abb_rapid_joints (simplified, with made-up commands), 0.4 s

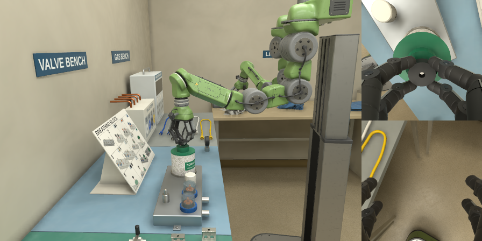R joints 60 -24 73 69 36 -109 125, 326 -623 1055, 24 -41 -88, -86 -50 0, 119, tips 19 -68 146, 18 67 147, -18 67 147, -18 -67 146. L joints 14 0 66 49 64 -152 -149, 530 304 1035, 0 0 -100, 94 -33 0, 16, tips 19 16 145, 18 -16 146, -18 -14 145, -18 15 145. Torso joints 812. Base. Camera 286 1389 1407, 22 -94 -25, -98 -21 -3
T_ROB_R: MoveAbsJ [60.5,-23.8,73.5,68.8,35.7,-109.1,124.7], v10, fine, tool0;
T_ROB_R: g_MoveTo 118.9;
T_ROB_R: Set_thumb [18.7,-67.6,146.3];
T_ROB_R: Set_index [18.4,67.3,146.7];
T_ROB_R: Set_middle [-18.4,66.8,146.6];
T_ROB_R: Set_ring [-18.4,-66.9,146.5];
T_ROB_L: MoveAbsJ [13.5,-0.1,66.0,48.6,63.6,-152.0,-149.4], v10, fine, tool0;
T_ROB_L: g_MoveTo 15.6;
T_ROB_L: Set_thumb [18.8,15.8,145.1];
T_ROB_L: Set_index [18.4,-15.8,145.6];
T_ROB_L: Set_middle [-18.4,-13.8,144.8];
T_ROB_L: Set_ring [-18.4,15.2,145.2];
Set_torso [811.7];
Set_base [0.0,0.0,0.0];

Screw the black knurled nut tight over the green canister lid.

T_ROB_R: MoveAbsJ [60.4,-23.8,73.4,68.8,35.7,-109.1,124.7], v10, fine, tool0;
T_ROB_R: Set_thumb [18.7,-67.8,146.3];
T_ROB_R: Set_index [18.4,67.7,146.8];
T_ROB_R: Set_ring [-18.4,-67.7,146.4];
T_ROB_L: MoveAbsJ [13.5,0.4,65.3,49.1,64.1,-152.7,-152.8], v10, fine, tool0;
T_ROB_L: g_MoveTo 18.1;
T_ROB_L: Set_thumb [18.8,17.4,145.3];
T_ROB_L: Set_index [18.4,-17.3,145.6];
T_ROB_L: Set_middle [-18.4,-15.4,144.7];
T_ROB_L: Set_ring [-18.4,16.7,145.3];
Set_base [0.1,0.1,0.0];
